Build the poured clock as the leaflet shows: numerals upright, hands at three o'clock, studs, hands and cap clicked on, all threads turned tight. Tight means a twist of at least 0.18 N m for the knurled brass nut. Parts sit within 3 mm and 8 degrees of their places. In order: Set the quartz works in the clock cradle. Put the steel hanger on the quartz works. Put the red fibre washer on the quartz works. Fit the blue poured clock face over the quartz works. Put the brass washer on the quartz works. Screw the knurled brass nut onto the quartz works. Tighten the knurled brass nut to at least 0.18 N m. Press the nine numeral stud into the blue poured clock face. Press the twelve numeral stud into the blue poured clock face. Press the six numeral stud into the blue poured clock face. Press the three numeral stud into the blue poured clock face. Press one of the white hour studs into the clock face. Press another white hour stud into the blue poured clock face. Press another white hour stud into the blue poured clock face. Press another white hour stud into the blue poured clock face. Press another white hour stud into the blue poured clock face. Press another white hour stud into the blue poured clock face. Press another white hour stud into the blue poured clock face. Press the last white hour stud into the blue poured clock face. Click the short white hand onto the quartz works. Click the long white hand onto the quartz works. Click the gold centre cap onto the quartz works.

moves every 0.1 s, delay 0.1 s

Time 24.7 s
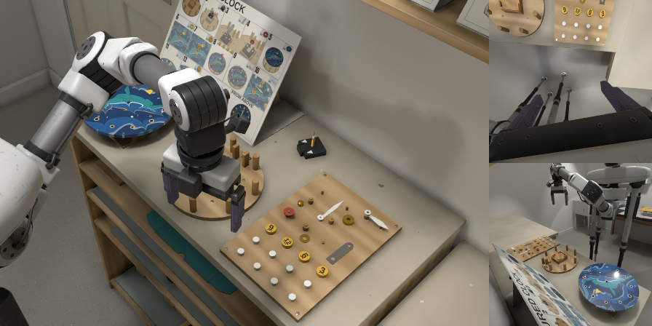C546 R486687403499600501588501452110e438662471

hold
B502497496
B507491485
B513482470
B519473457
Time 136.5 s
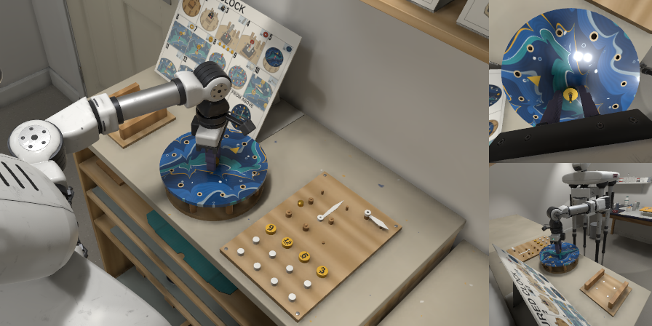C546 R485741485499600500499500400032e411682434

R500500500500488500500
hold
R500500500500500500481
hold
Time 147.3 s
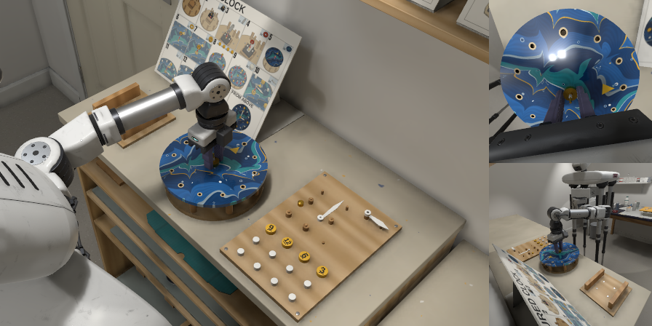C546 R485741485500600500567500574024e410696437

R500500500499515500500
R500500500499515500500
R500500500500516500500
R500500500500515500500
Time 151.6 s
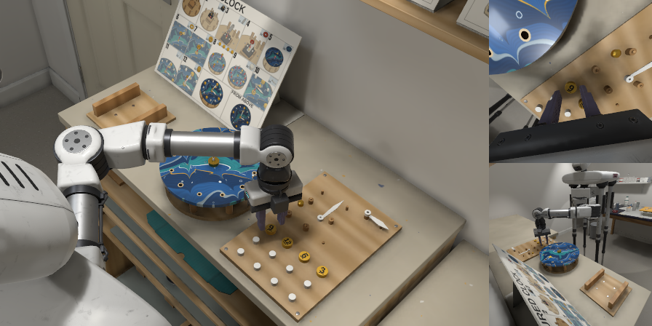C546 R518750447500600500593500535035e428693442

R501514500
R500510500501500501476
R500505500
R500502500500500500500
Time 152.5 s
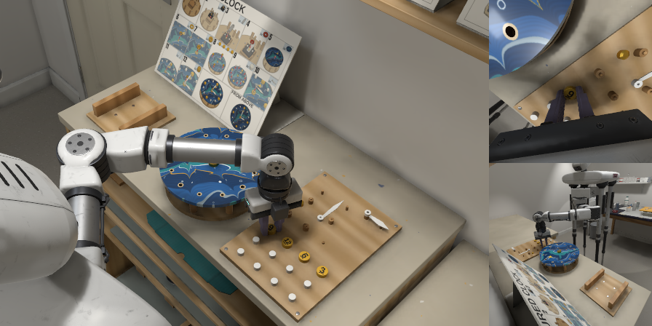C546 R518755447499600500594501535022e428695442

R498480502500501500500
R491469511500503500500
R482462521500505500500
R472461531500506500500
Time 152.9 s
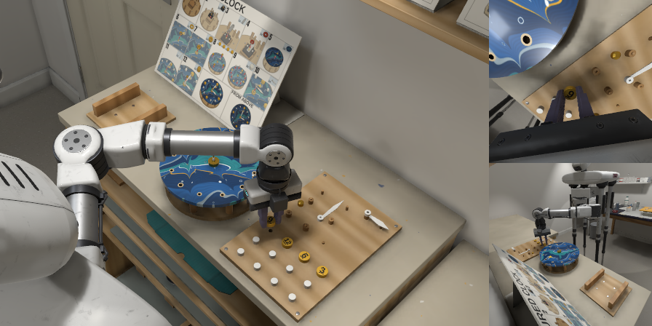C546 R515745450499600500595500533022e425690440

R465465538500507500500
R461472543500508500500
R459479546500508501500
R457484547501508501500
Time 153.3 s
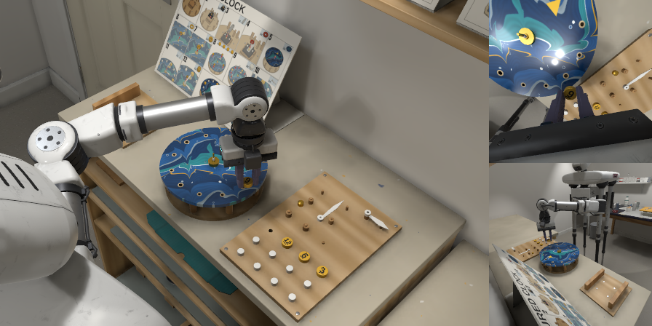C546 R500731467500600500598500522022e416686437

R457488547501508501500
R456496548500508500500
R457505548500508500500
R459515545501508501500
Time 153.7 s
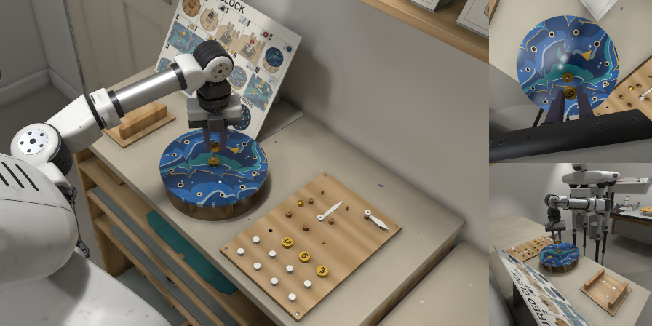C546 R482727487500600499599500510022e411688435

R464521539501508501500
R475522527501507500500
R486518516501506500500
R495510507
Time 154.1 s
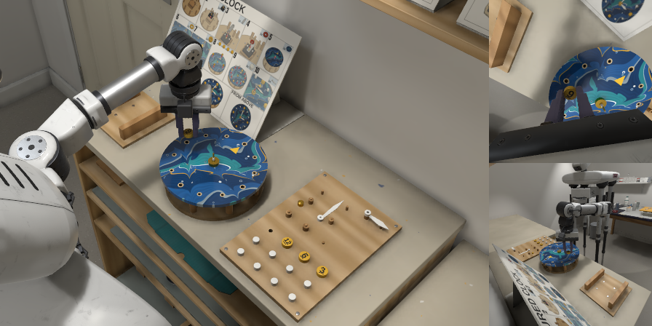C546 R468735501500600499600500499022e409692436

hold
hold
hold
R501504499
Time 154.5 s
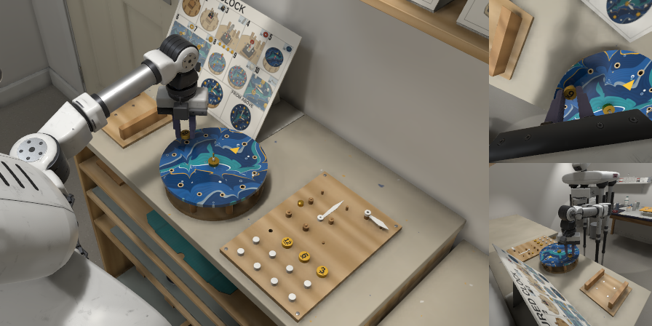C546 R468737503500600500600500497022e409693436

R502509499499500501500
R501511499
R500510500
R500510500
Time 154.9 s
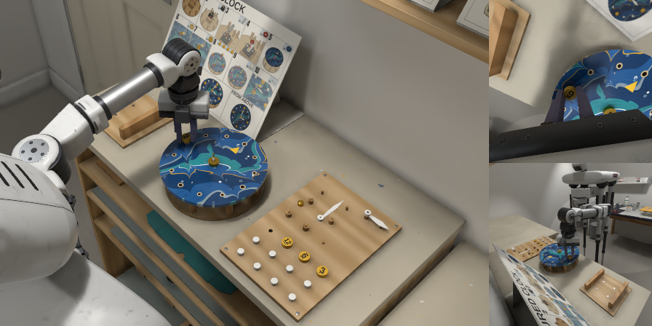C546 R468740502499600499600501497022e410694436

R500510500
R500509500
R500508500
R500504500
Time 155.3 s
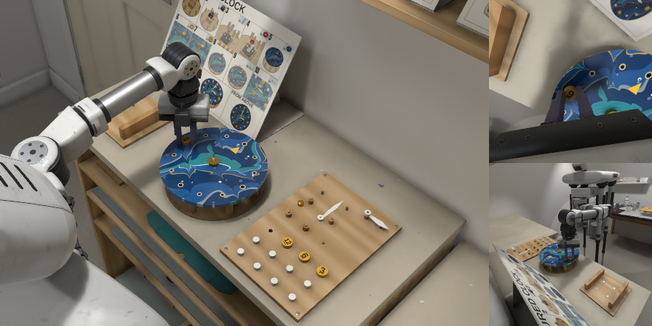C546 R468741502499600500600501497022e409695436

R500498500
R500497500
hold
hold
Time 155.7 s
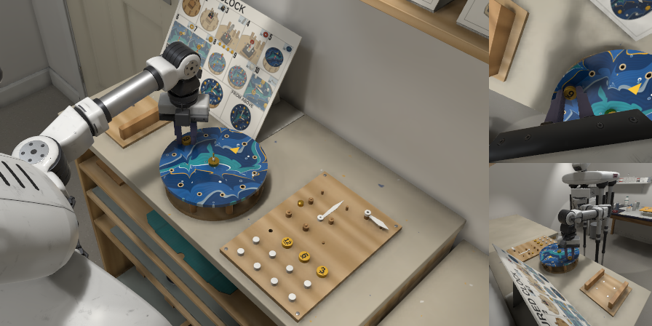C546 R468741502499600499600501497022e409695436

hold
hold
R500499500
R500500500500501499511
hold
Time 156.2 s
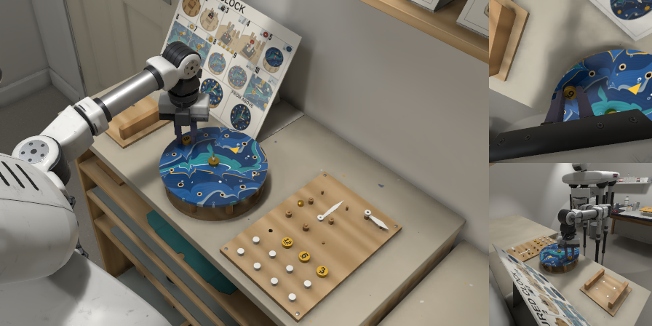C546 R468741502499600499600501497022e409695436

hold
hold
hold
hold
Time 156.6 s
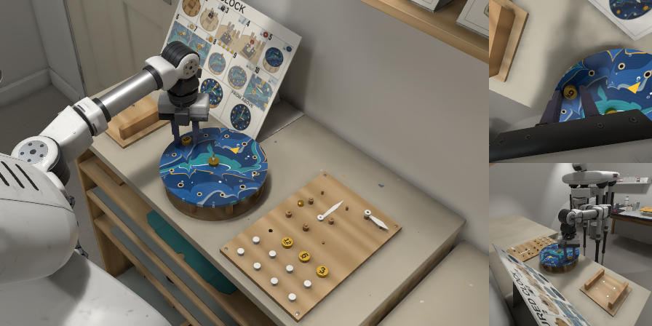C546 R468741502500600499600500497033e409695436

R500499500
R500491500
R502482498
R513478486
R525479473
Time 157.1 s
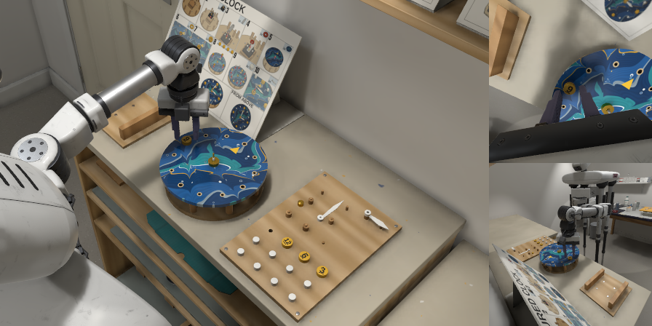C546 R470735500500600499600500497033e410692436

R535483463
R539489458
R540497456
R541503455
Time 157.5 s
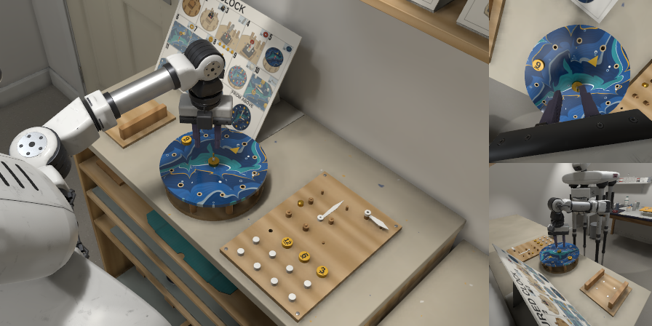C546 R486730483499600500600501497033e412688436

R541509455
R540514456
R540517456499500499500
R540518457
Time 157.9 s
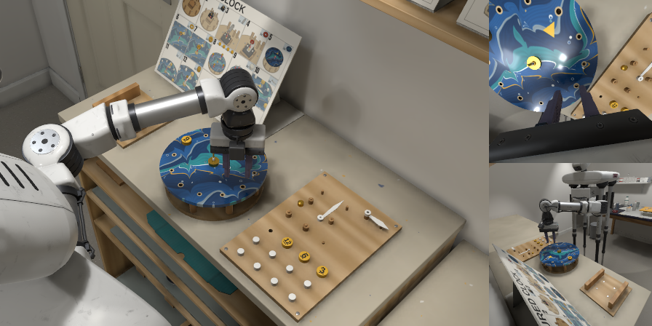C546 R505736461500600500600500497033e418689438

R539520457
R538521458
R535522460
R532521465
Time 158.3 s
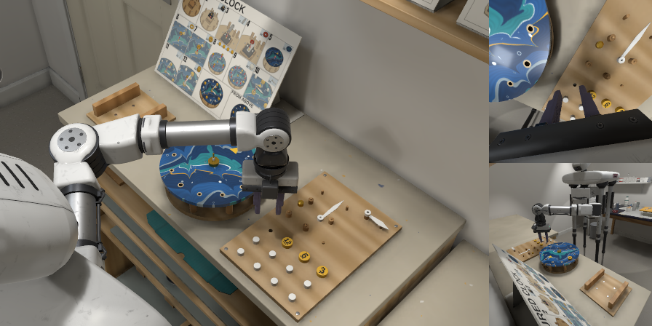C546 R519744446500600500600500497033e430692442

R523516474
R514510484
R506505493
hold
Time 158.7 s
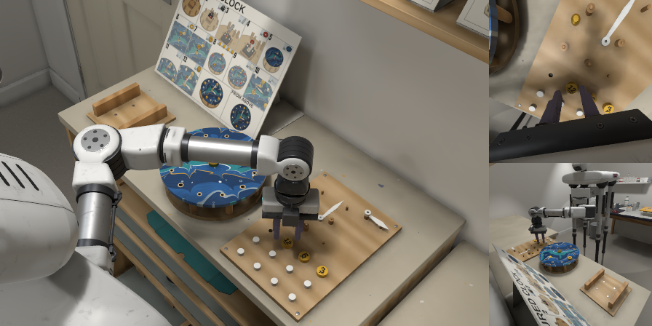C546 R526749438500600500600500497033e437693443

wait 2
R500500500
R500501500
R500507500
R500514500
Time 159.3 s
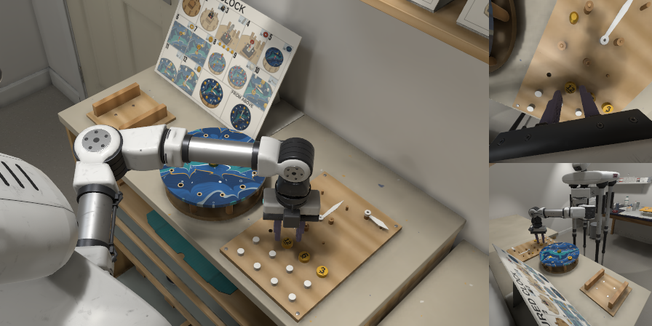C546 R526750438500600499600500497033e436694443

R500514501500500501500
R500510500500500501478
R500505500
hold
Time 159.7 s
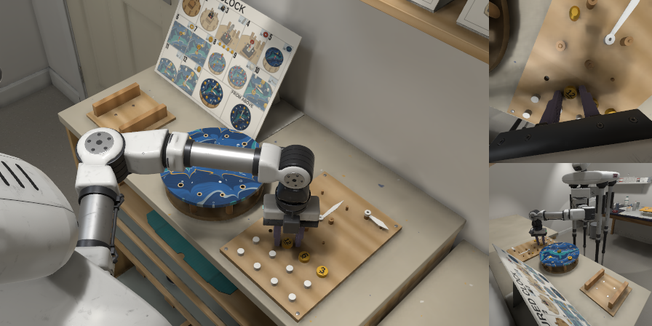C546 R526755438499600499600501497033e437696443

hold
R500500500
hold
R500498500
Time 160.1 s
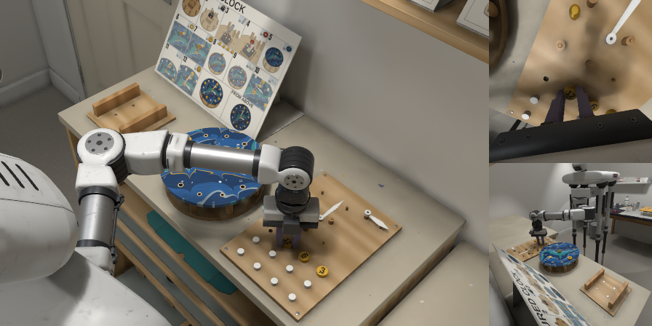C546 R526755438499600499600501497022e437696443

R500490500
R499482503
R493477519500498500500
R486477537500496500500
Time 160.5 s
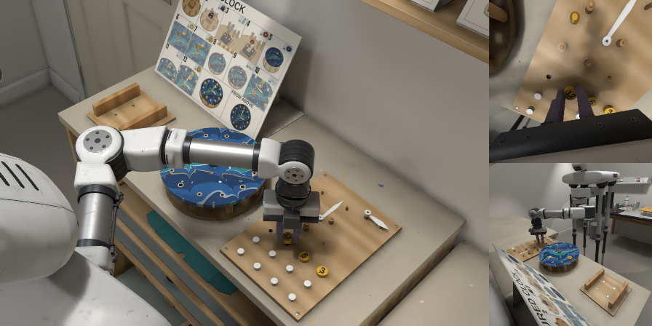C546 R525748441499600500600501498022e436693443

R482476549500495500500
R480476554500494500500
R479480557501494500500
R478485559501494500500
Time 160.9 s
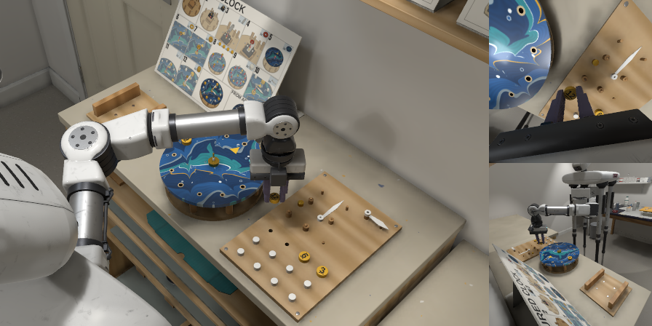C546 R517738464500600499600500506022e431690441

R477493561500494500500
R477498561500493500500
R478501558501493500500
R480501553501494501500
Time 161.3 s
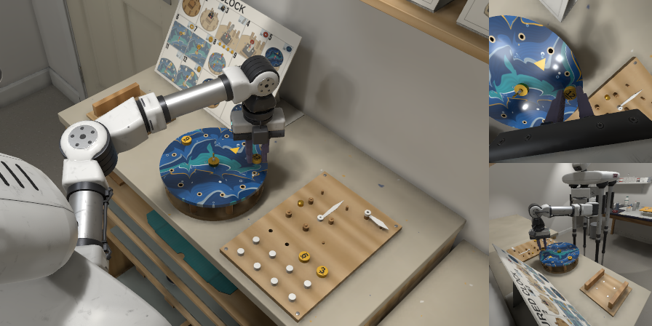C546 R506736492500600498599500517022e432690442

R485502540501495501500
R491502526501496500500
R496501512
R499500503501499500500
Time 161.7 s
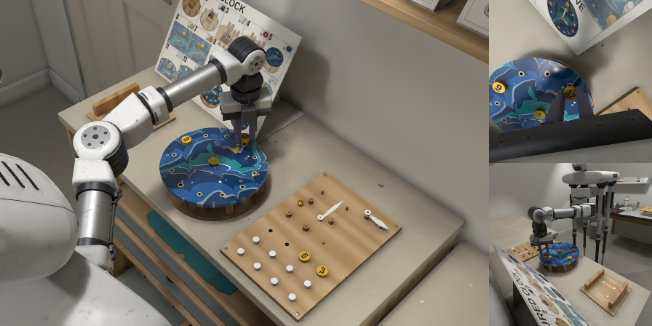C546 R503737502500600499598500521022e437691442

hold
hold
R500505501500500501500
R501509501499500501500
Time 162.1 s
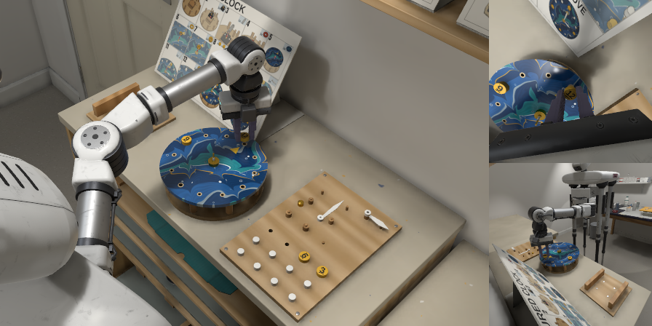C546 R503737502499600499598501522022e437691442

R501511500
R500510500
R500510500
R500510500
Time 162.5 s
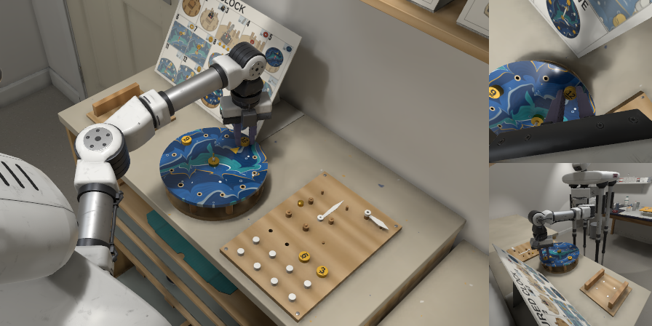C546 R503741502499600499598501522022e437693443

R500510500
R500509500
R500504500
R500499500
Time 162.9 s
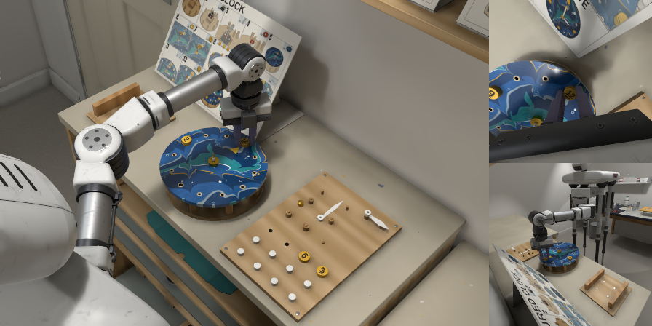C546 R503741502499600499598501522022e437693443

R500498500
hold
hold
R500498500500500500511
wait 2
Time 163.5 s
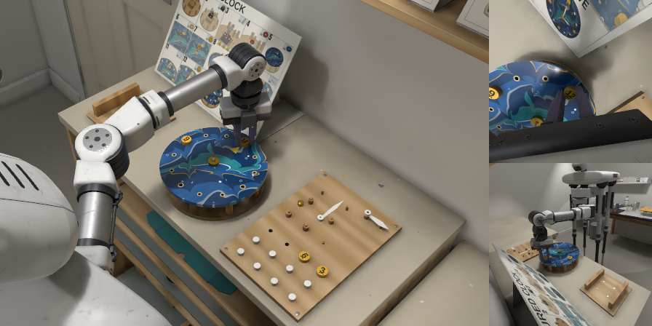C546 R503741502499600499598501522022e437693443

hold
hold
hold
R500496500
R500486500
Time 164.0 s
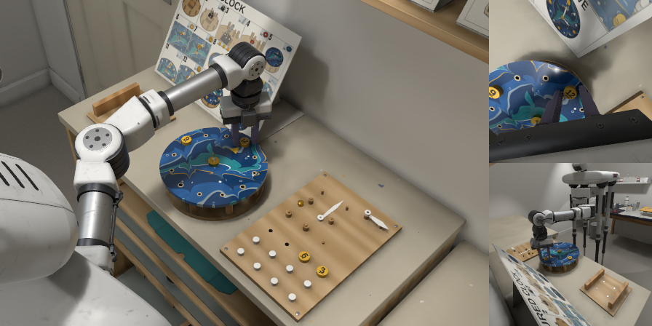C546 R503741502499600499598501522033e437692443

R505485490
R513493471
R520502455
R524505447
